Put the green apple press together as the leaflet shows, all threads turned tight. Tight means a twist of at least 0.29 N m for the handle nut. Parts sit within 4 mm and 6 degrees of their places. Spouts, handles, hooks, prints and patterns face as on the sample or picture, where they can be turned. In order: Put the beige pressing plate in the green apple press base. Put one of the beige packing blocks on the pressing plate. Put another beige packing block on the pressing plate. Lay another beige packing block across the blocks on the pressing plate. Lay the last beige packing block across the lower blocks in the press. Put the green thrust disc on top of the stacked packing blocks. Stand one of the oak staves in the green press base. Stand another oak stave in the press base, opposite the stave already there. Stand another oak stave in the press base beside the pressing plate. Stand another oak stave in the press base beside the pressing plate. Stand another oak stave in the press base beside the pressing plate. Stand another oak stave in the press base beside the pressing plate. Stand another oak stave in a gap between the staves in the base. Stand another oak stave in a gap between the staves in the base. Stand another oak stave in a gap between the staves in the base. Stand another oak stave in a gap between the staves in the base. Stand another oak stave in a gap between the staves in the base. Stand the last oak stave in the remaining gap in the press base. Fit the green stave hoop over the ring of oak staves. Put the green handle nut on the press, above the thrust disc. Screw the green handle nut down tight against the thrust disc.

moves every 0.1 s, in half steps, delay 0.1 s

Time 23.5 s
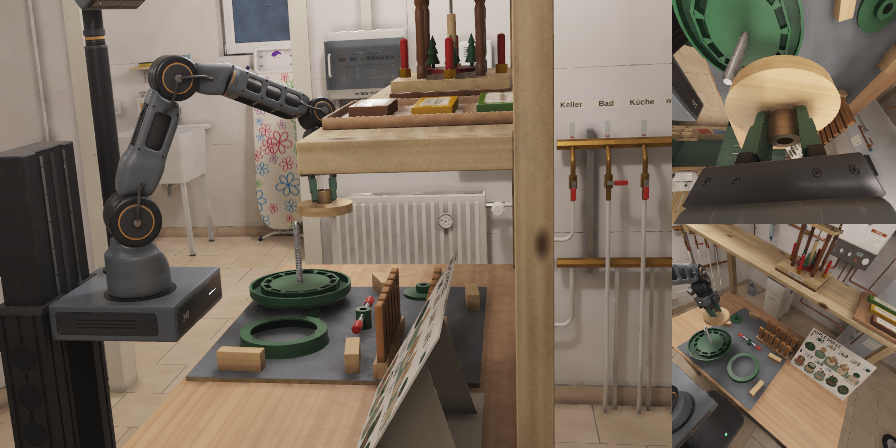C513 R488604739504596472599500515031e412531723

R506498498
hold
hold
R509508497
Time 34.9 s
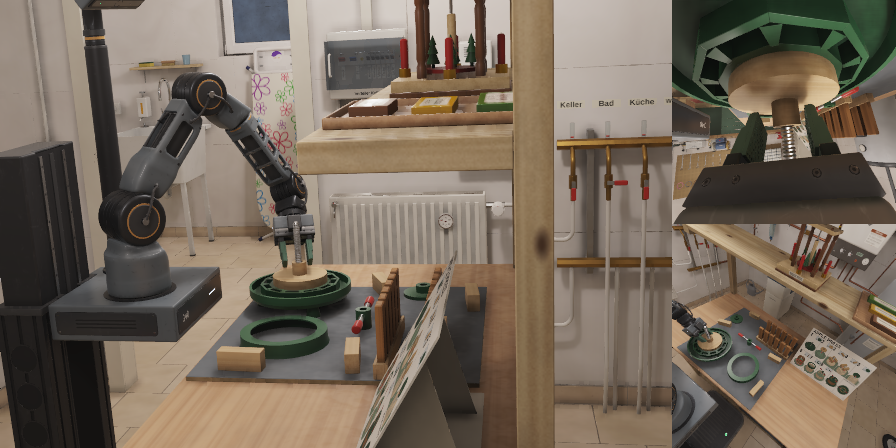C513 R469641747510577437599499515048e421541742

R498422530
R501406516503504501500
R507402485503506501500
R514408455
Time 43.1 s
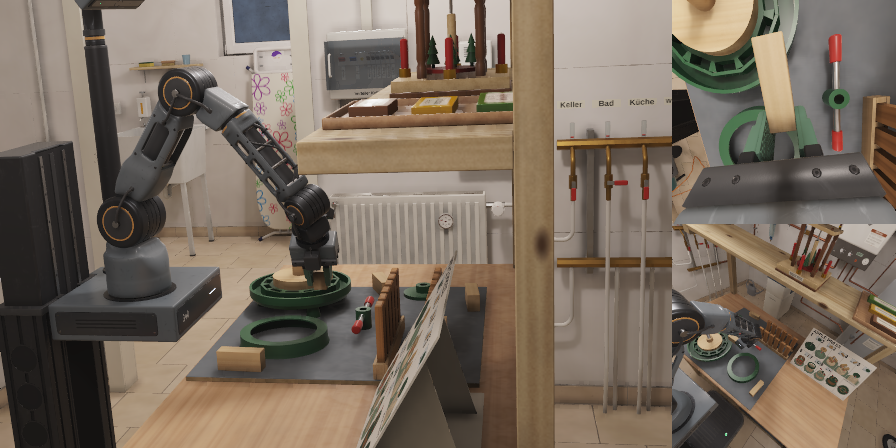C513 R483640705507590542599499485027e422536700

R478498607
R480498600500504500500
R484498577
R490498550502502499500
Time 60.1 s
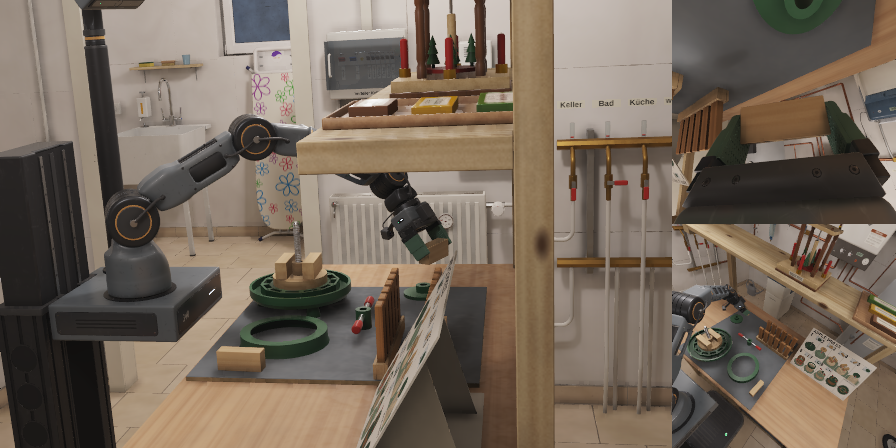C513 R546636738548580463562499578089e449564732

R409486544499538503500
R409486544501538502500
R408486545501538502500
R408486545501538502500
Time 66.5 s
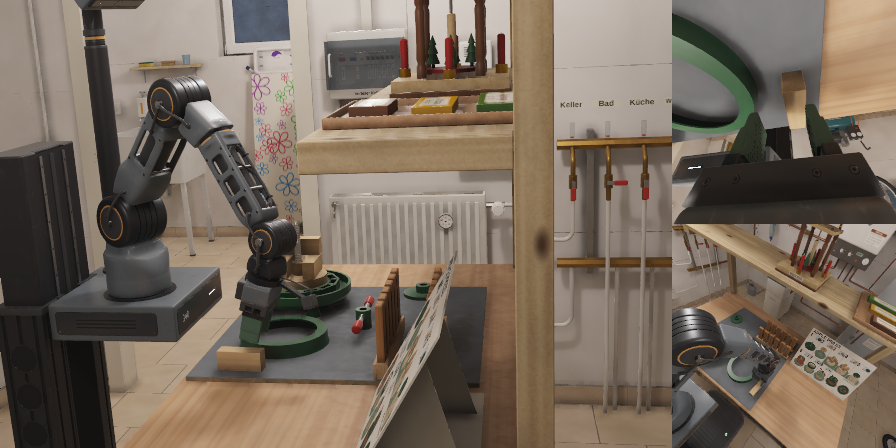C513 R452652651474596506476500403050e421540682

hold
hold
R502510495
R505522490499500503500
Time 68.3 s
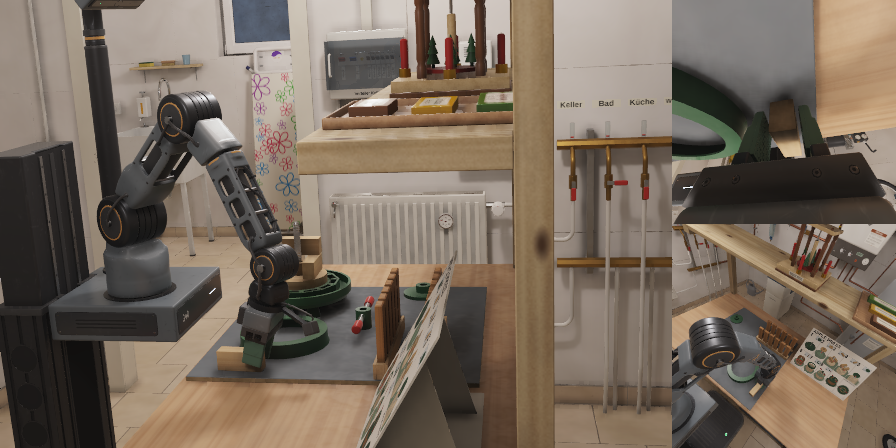C513 R453662648474596506474499403032e426547676

hold
R500492500
R501476502
R506462517500498500500
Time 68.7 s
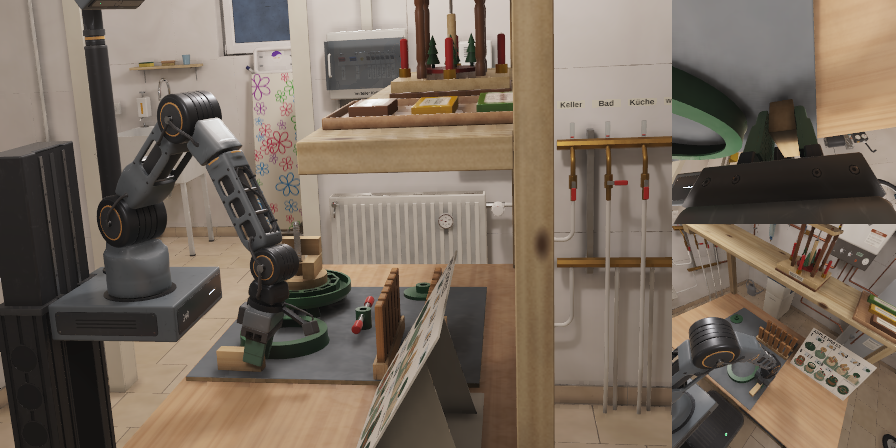C513 R453662648474596506474499403027e426547676

R512458540
R520456565500498500500
R527454584
R531452595502498499500
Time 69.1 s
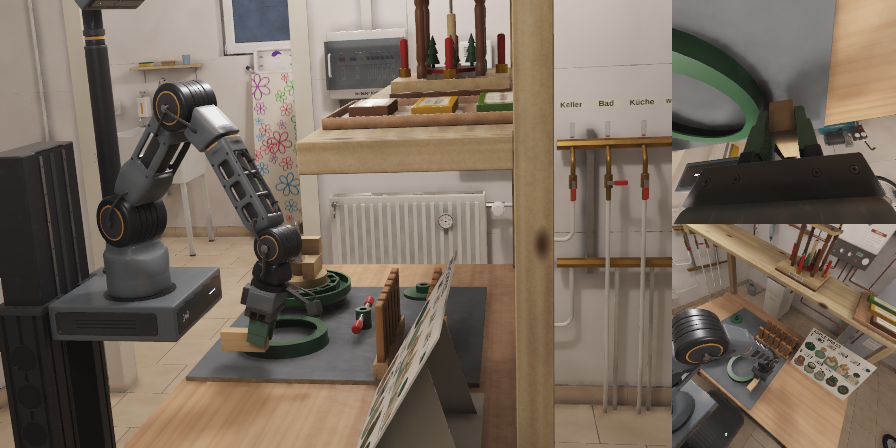C513 R455654656474597505475499403027e423541684

R532454599502498499500
R530454600
R530454600502498499500
R532454599
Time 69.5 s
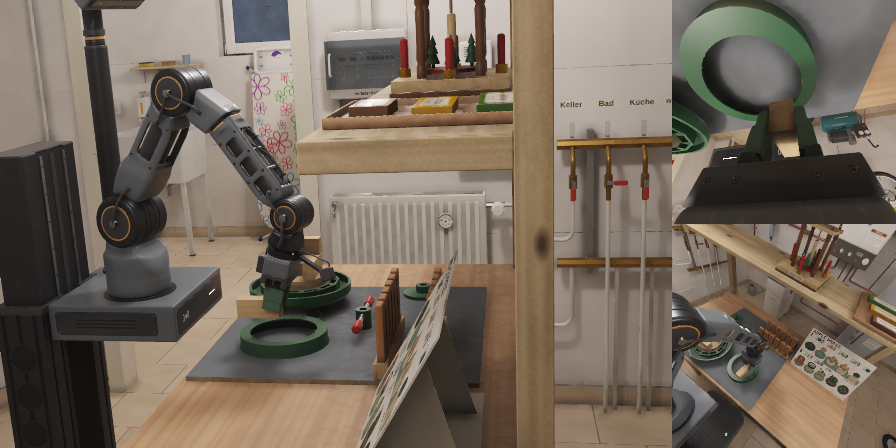C513 R461644677475597505477499403027e420535696

R532454599501498502500
R531456601501498502500
R532460603502498499500
R530470606502498499500
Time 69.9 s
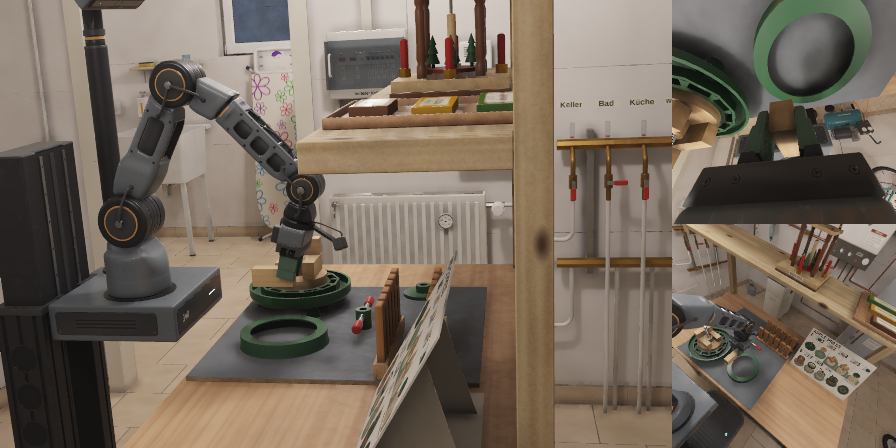C513 R468634698474597505479499402027e417532706

R528480607502498499500
R527490609502498499500
R525498608
R519504591502498499500
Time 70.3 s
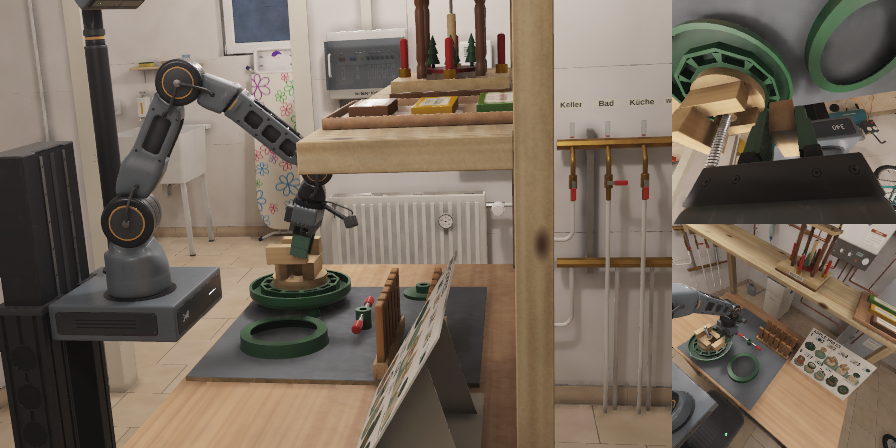C513 R473629721475597505480500402027e418532713

R512506566
R507506538
hold
hold
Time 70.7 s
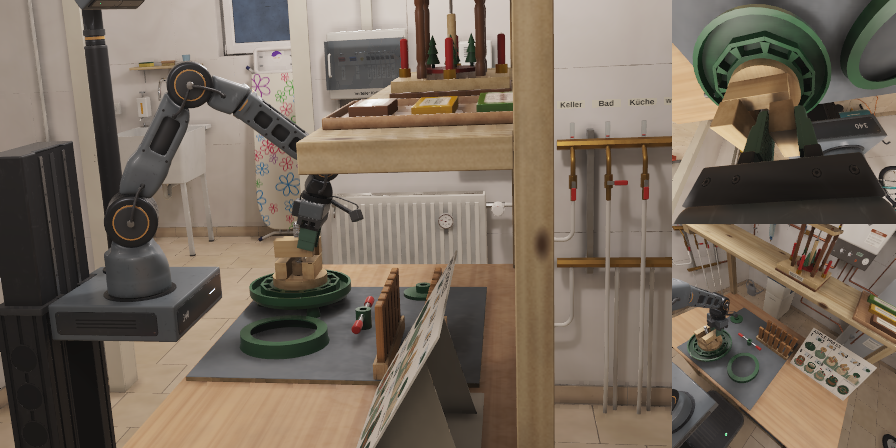C513 R476630735475597505481500402027e421534719

hold
hold
R500508500499500503500
R497516499
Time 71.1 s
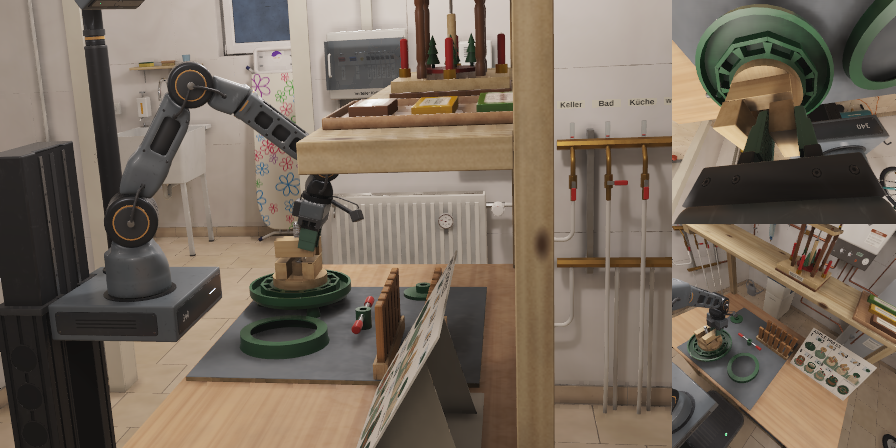C513 R476630736475597505481501402027e421534719

R497518499499500503500
R499516498
hold
R500504500
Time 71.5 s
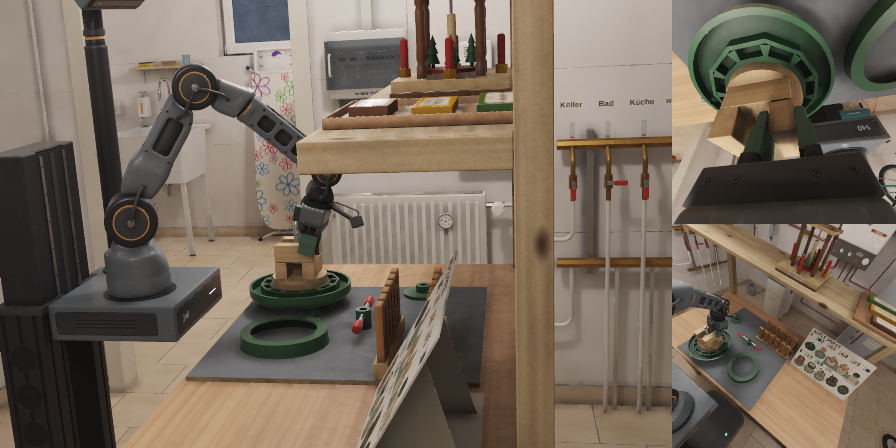C513 R476634735474596505481500402027e423535719

hold
hold
R500504500500500500510
R500504500500500500509
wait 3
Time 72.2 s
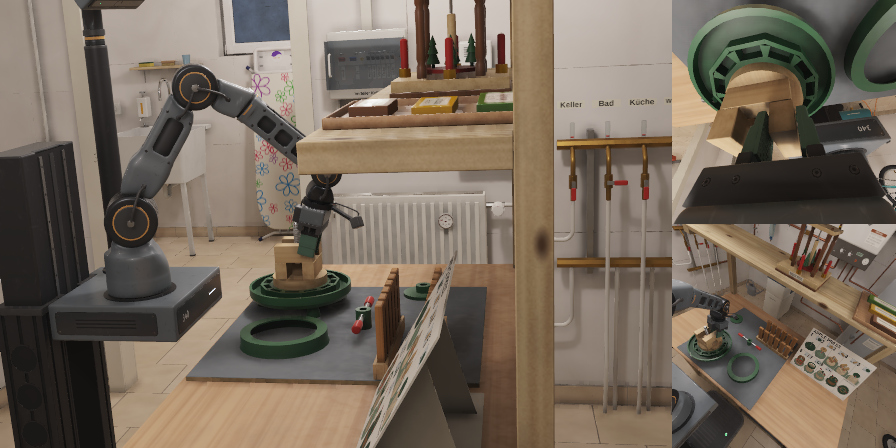C513 R476634735474596505481500402035e423535719

hold
R500492500
R502478499
R502458499499502498500
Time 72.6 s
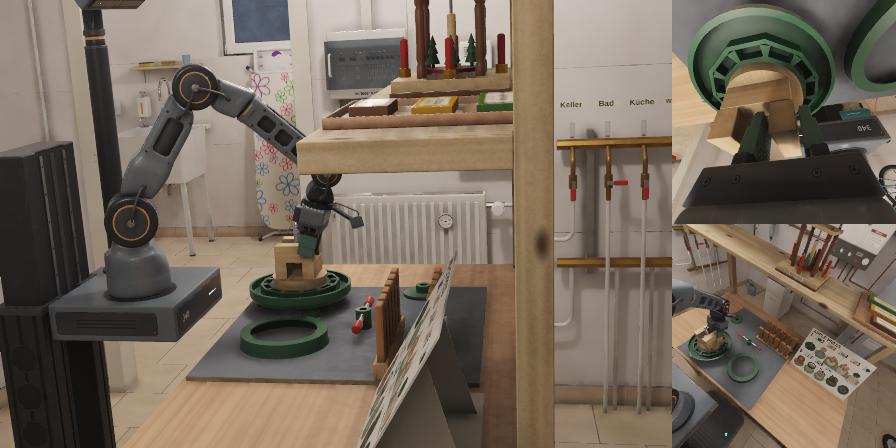C513 R476633735474596505481500402036e423535719

R504442501499504496500
R514448504497504492522
R532470508496506489500
R555502513495510487500
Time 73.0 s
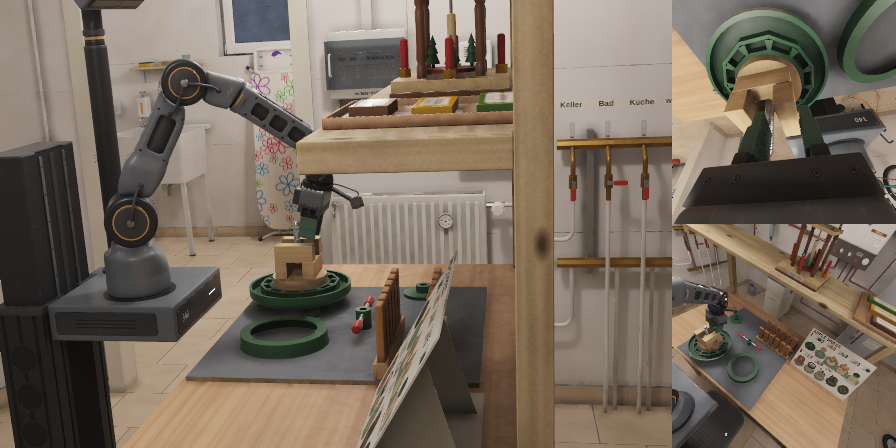C513 R478623736478598504478499402036e418532718

R575530516495512485500
R589548520494512483500
R595554522492512482500
R596554522491512480500
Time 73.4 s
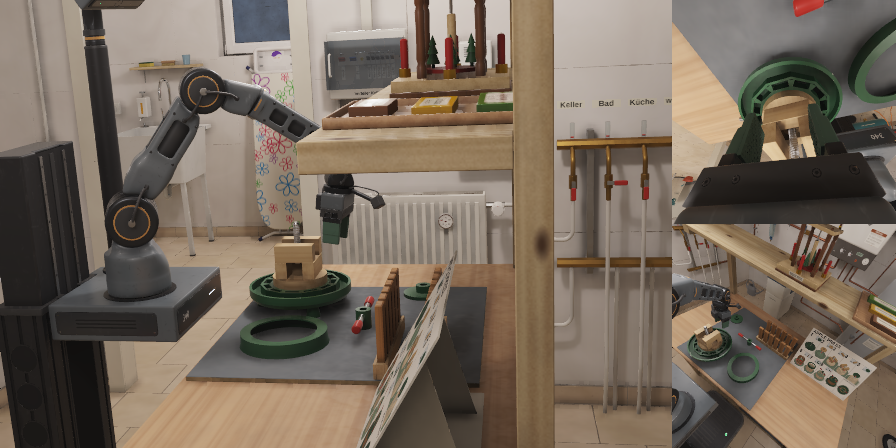C513 R494629740489599501470498405058e426538721

R596554522493512479500
R596554522493512481500
R596554522493512481500
R599556523493512479500
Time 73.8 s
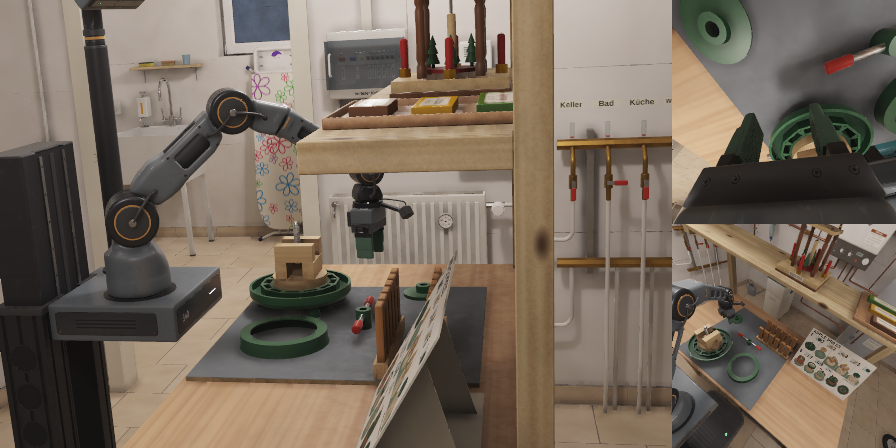C513 R515640745502600496461497408058e440550726

R596554522493512479500
R594552520493512481500
R591550519493512481500
R575544516494510483500
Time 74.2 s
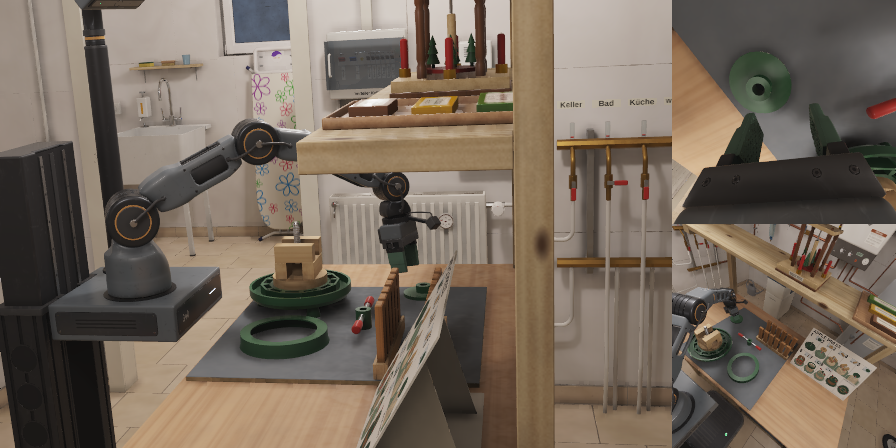C513 R535651749515598490453498412058e451568731

R553530511496508489500
R530516507497504492500
hold
R503502501
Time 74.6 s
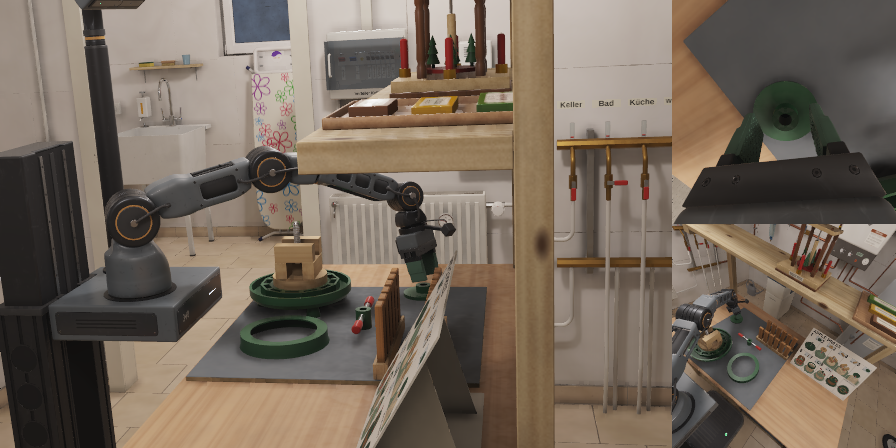C513 R545656752521597486448499414058e457584733

hold
hold
R500512500
R497526499501500497500
R497534499
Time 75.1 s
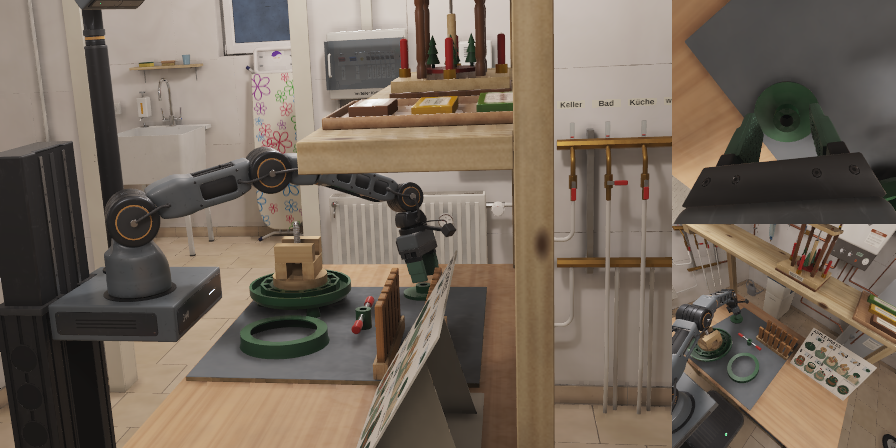C513 R545657752522597487449500414058e457585734

R497528499
R500518500
R500508500
hold
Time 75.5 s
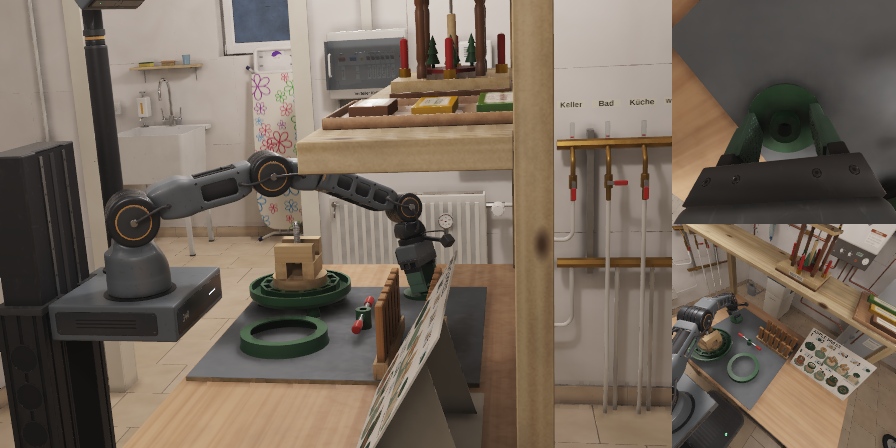C513 R544663752523596487448501414058e457587734

R500498500499500498467
hold
hold
hold
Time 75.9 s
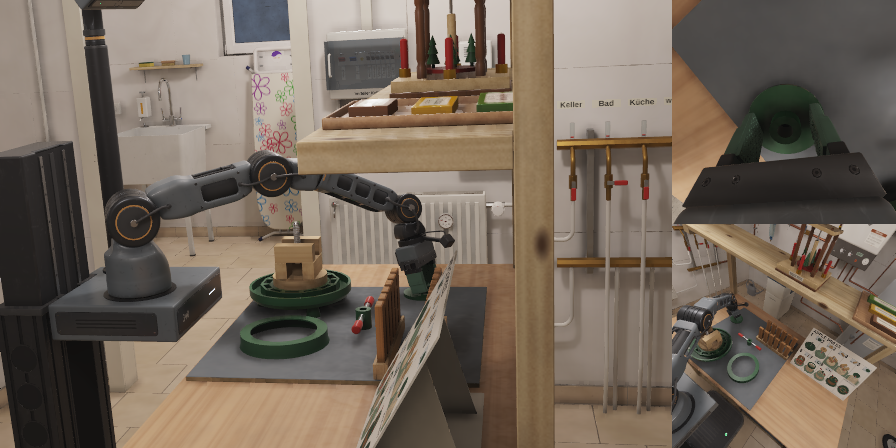C513 R545663752524596487449501414058e457587734

hold
hold
hold
hold
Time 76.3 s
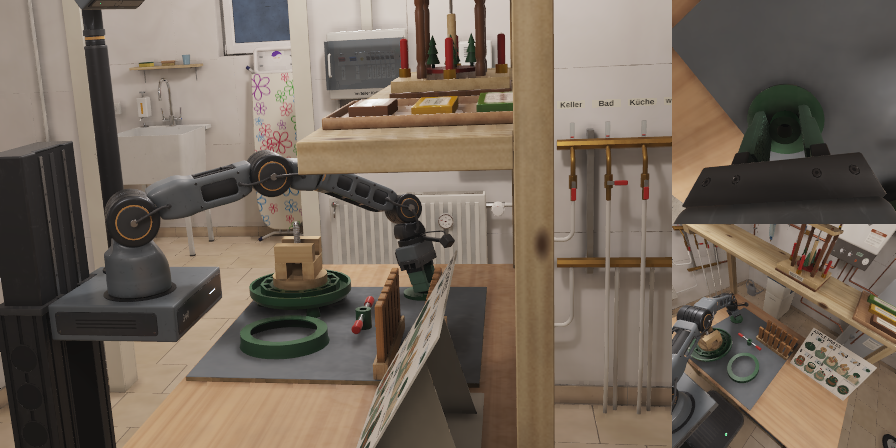C513 R545663752524596487449501414036e457587734

R500498500
R500486500501502502500
R496468499501504502500
R480444496500510500500
R458426495499516498500
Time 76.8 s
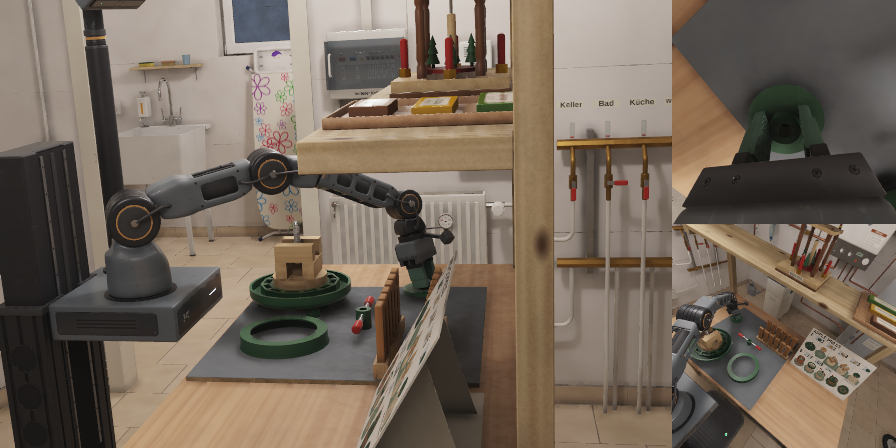C513 R544660751522597486447500415036e457585734

R439416496499520498500
R430416495500522500500
R426416494500522500500
R426416494500522500500
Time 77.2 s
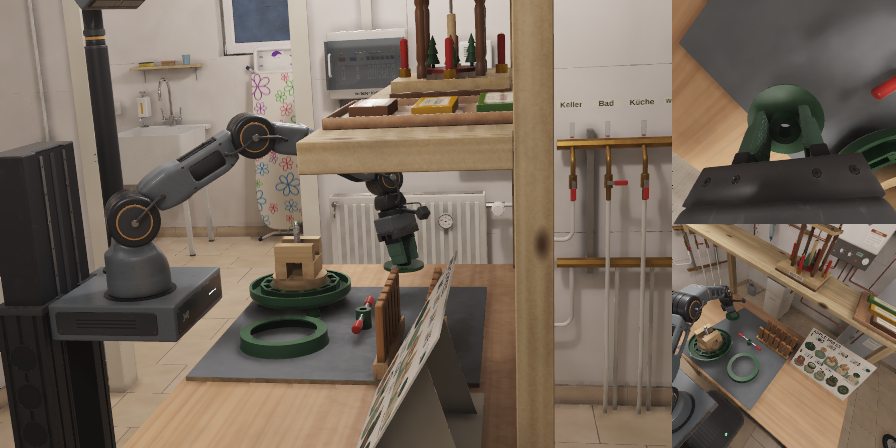C513 R531643750521596483435501424036e449565733

R425416492500524500500
R425416492500524500500
R425416492500522500500
R426418494501522502500
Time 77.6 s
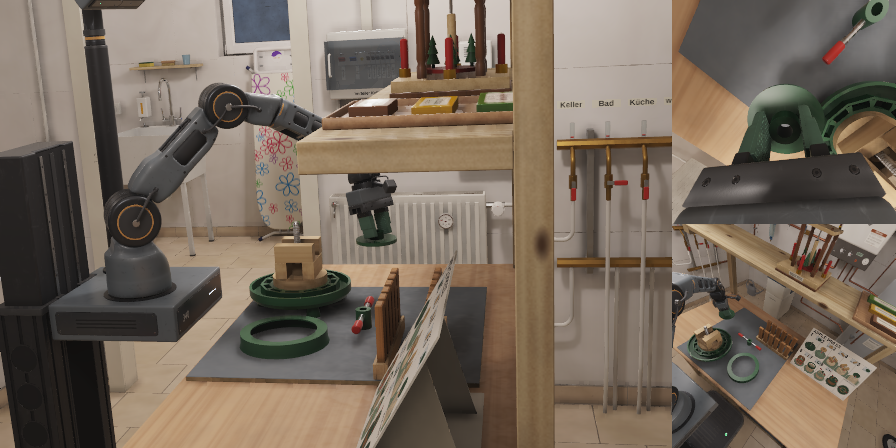C513 R515626748518596480423501436036e436547730

R430420493501522502500
R434426493500520500500
R450444496500516500500
R468462498498510501500
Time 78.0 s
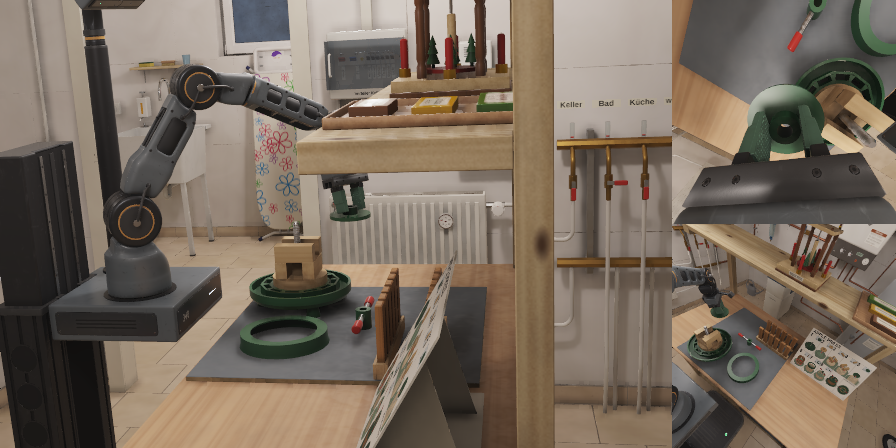C513 R501611747515596478414502448036e422536727

R487480498498506501500
R496492499500502500500
hold
hold
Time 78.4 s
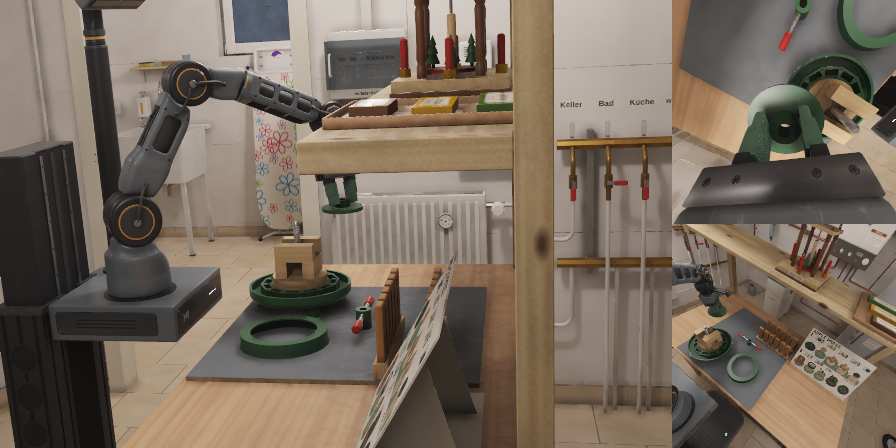C513 R498608746514596477412501452036e418534726

R485496501
R468498498
R443498494
R425498492
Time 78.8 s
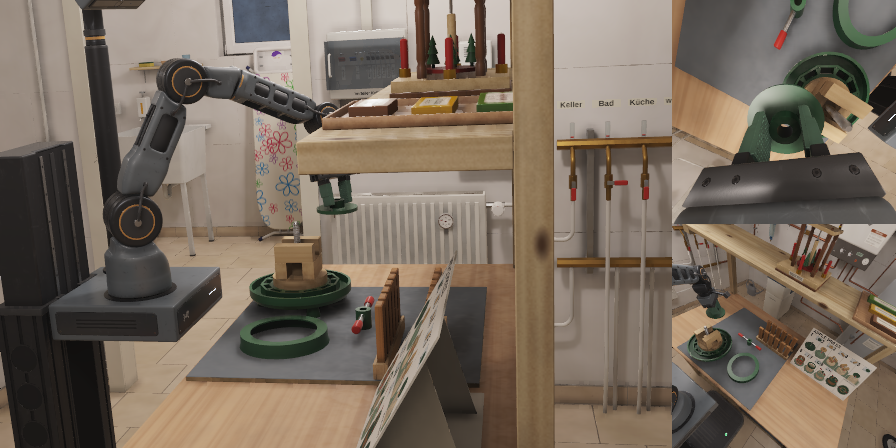C513 R493608746514596477413501452036e415532725

R415500493
R415500493498500501500
R428502495
R446504496
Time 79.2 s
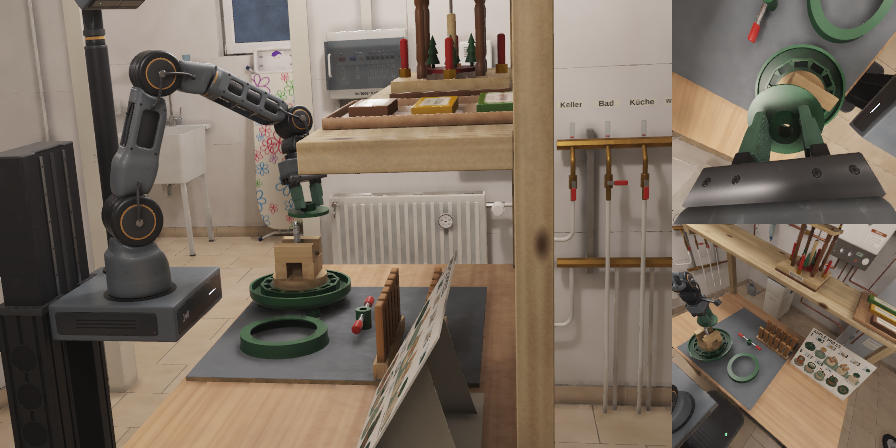C513 R476609744514596476413501451036e402527721

R470510498
R489516499
R500518500
R500516500
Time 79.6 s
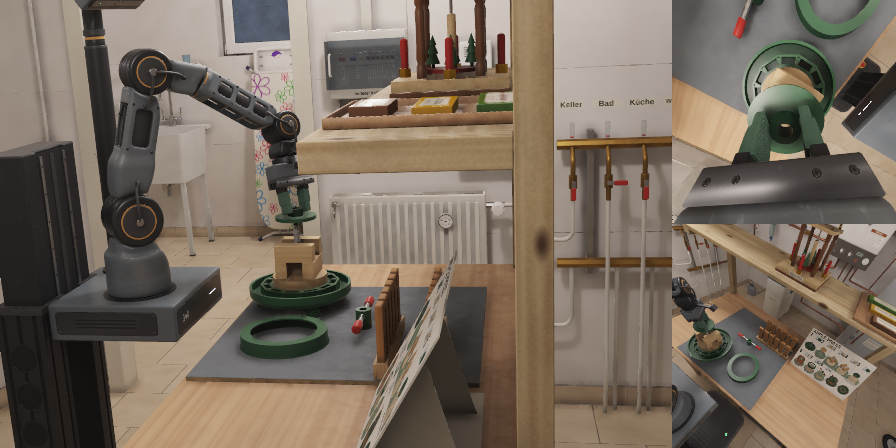C513 R470612744514596476413500451036e398526719

R500514500
R500516500
R501522502
R501522502
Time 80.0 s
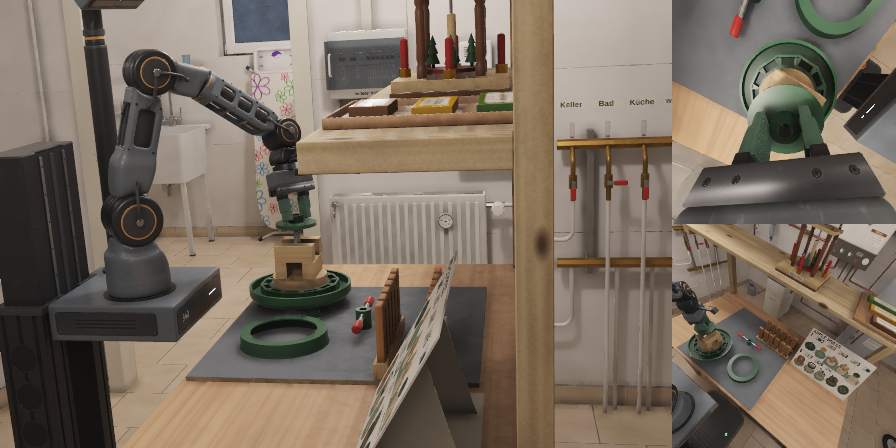C513 R470616743514596476413500451036e400526720

R501520502
R501520502
R501520502
R501520502
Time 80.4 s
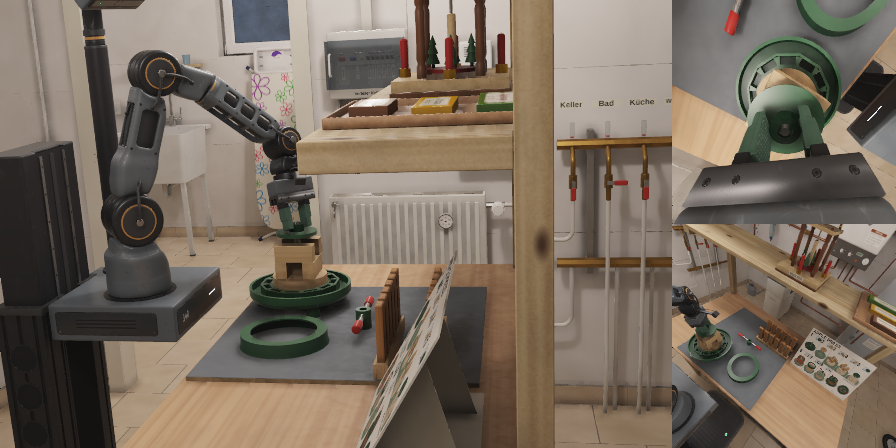C513 R470621743514596476413500451036e402527721

R501518502
R501514502
R501506502
hold
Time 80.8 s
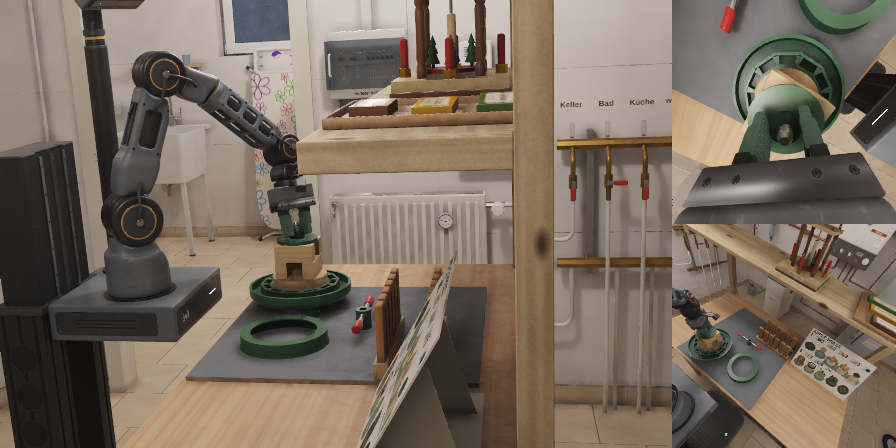C513 R470625743514596476413501451036e404528722

R501502502
hold
R501504502500500500512
hold
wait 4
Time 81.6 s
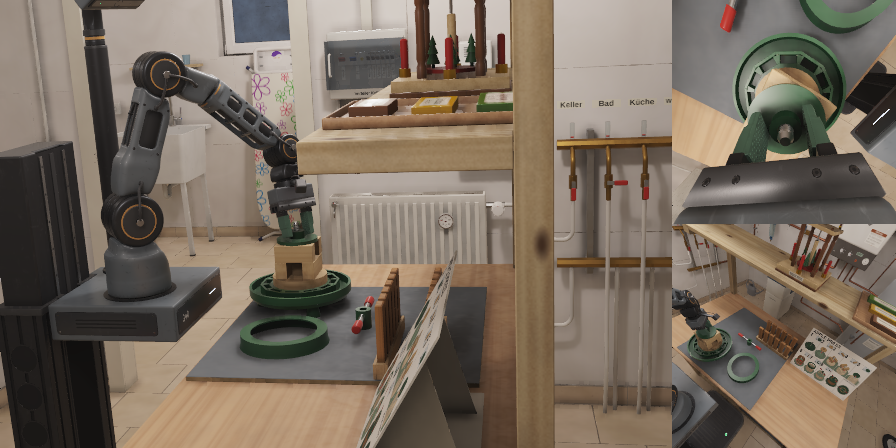C513 R471625744514596476413501451047e404528722

R500498500
R500486500
R502468499
R506452494501492502500
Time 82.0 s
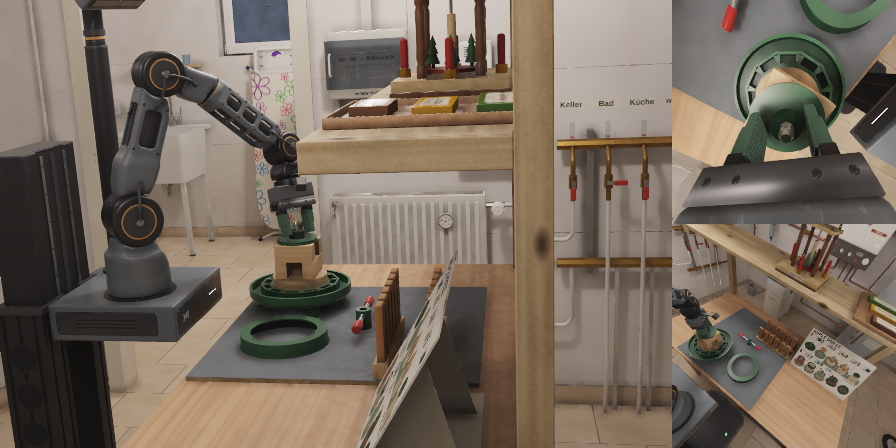C513 R471623744514596476413501451048e403528722

R514446487501486502500
R536464470503480501500
R558488454503478501486
R575508440501476504500
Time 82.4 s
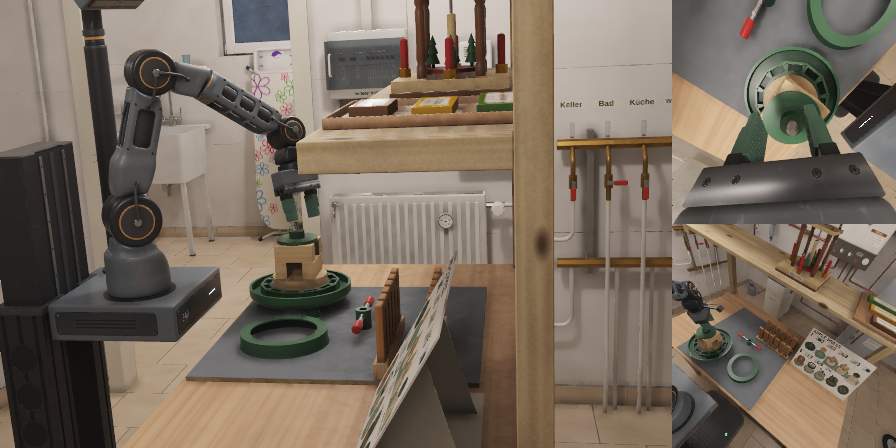C513 R476615739516597479419501442048e400526719

R581516434501474504500
R585518433501474502500
R588518429501474502500
R588518429503472501500
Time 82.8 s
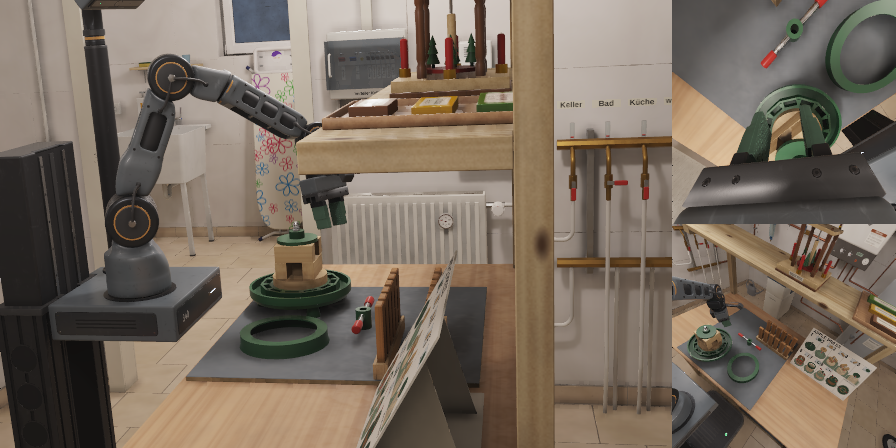C513 R493617726517597483431499428034e411529718

R586518430503472501500
R586518430501474502500
R585518433501474502500
R585518433503472501500
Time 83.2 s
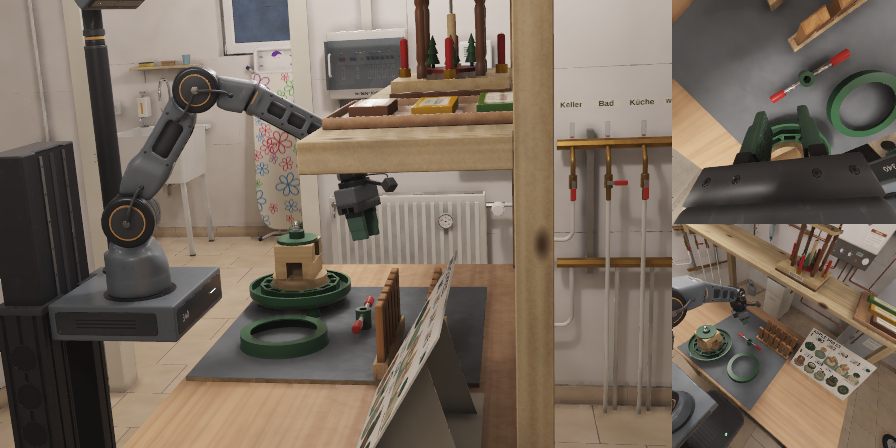C513 R512621711517598488447499415034e425536714

R585518433503474501500
R586518432501474502500
R586520432501474502500
R583518433503474501500
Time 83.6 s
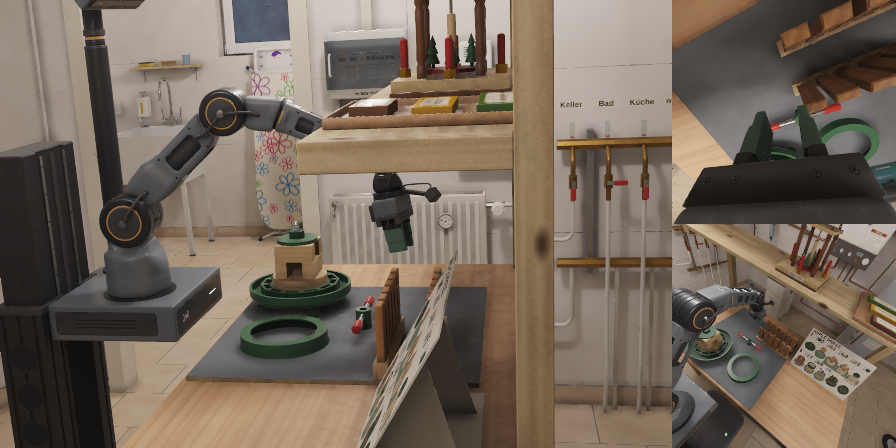C513 R530624697517598493465499406034e440548707

R576516440503476501500
R556514455500482500500
R537510472500488500500
R517502488
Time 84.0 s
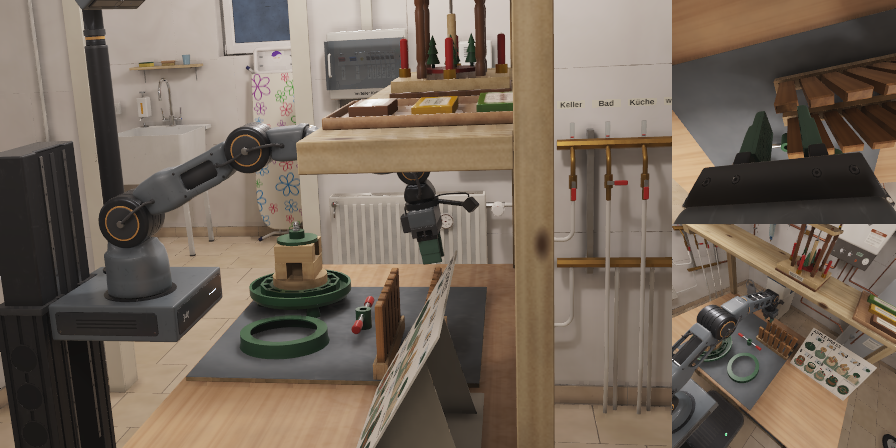C513 R545628685517599497479500402034e452567700

hold
hold
hold
R502508499
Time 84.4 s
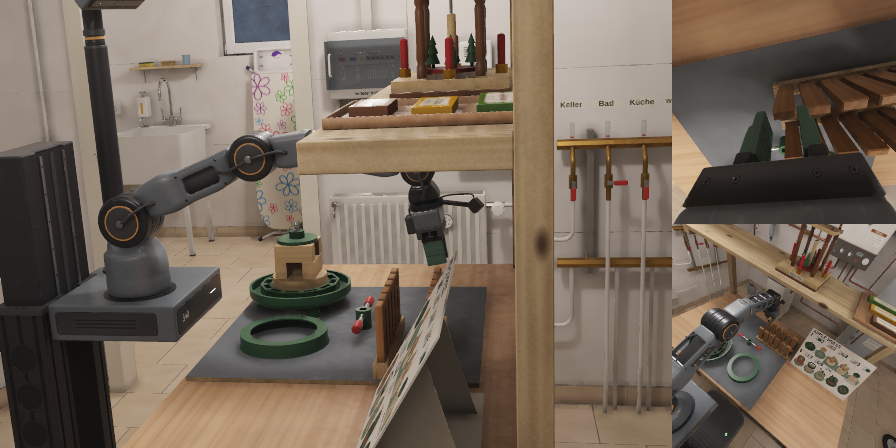C513 R546628685517599497481500402034e454571699

R502514499
R502520499
R500522500
R500524500499500498500
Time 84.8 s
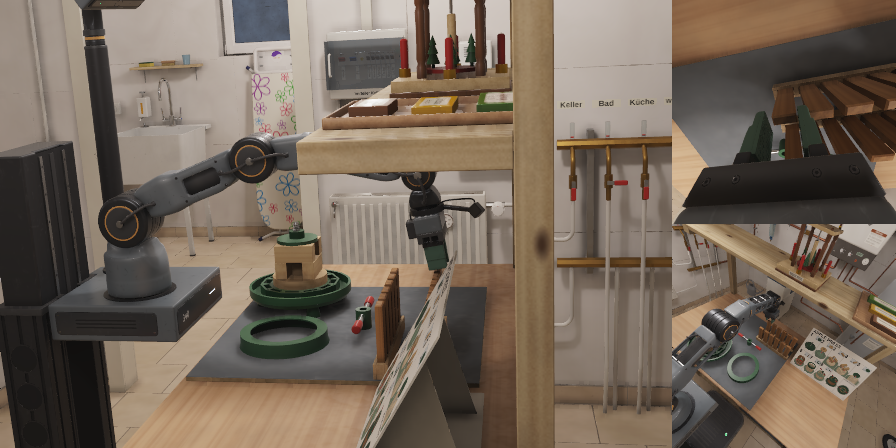C513 R546631684517599497481500402034e455572699

R500522500
R500518500
R500514500
R500508500
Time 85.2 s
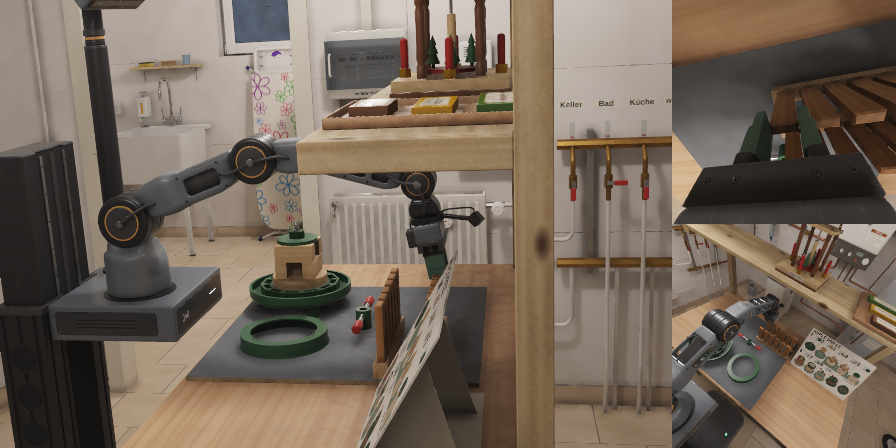C513 R546635684518598497481500402034e455573699

hold
hold
R500500500500500500486
hold
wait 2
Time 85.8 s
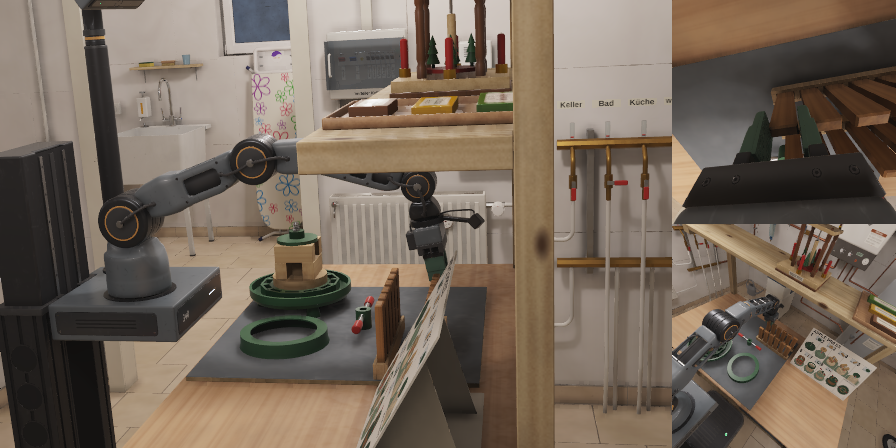C513 R546636685518598497481500402031e455573699

hold
hold
R500492500
R500478500
R500460500
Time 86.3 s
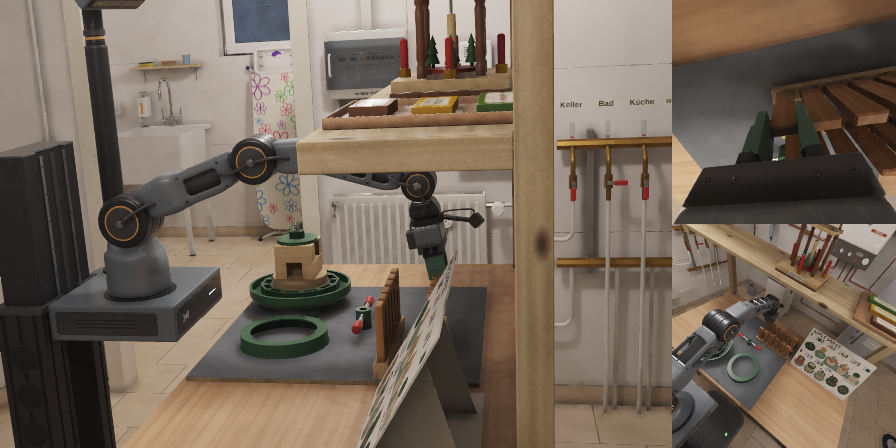C513 R546635685518598497481500402030e455573699

R499444503
R493446509
R479462524
R462478543
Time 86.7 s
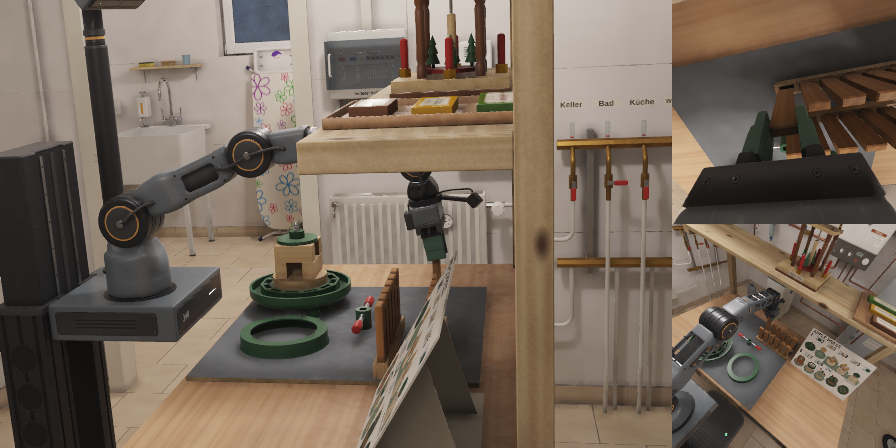C513 R545625686518598497481500402030e454569700

R446486563
R434490574
R429492577
R429492577
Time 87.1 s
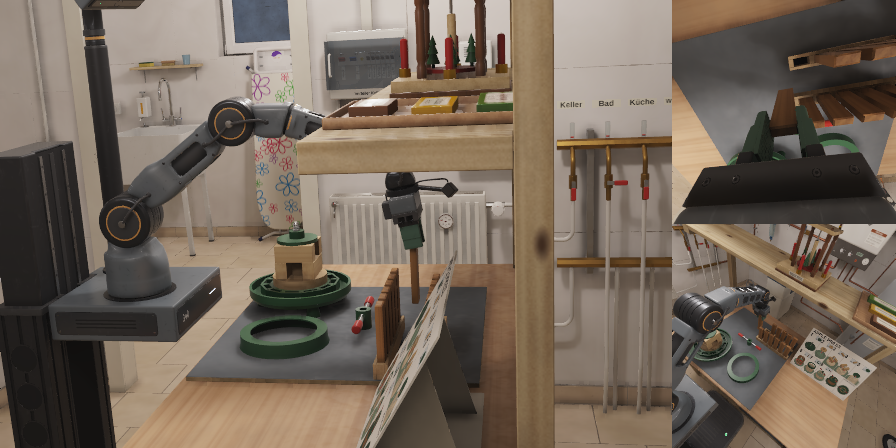C513 R533622699518598496481500402030e444553706

R429494577
R429492577
R429492577498500501500
R430492579
